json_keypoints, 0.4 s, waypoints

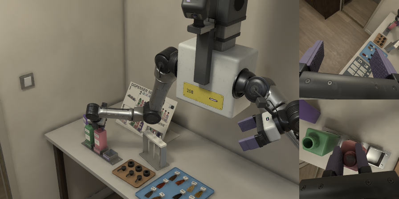R 132 -653 176, -46 -23 -86, -44 90 0, 27. L 389 354 687, 43 -75 -51, -86 -51 3, 94. Base. Camera 1307 767 1313, -66 -59 -46, -67 75 1
{"right": {"points": [187.2, -626.1, 278.5, 141.9, -674.3, 175.7, 121.4, -632.6, 175.7]}, "left": {"points": [338.1, 443.7, 748.0, 340.4, 324.8, 688.8, 438.2, 383.2, 685.1]}, "base": [0.0, 0.0, 0.000]}

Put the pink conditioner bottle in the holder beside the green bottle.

{"right": {"points": [187.1, -625.9, 269.5, 141.1, -672.5, 166.7, 122.3, -634.2, 166.7]}, "left": {"points": [338.0, 443.6, 747.9, 340.4, 324.6, 688.8, 438.2, 383.1, 685.0]}}
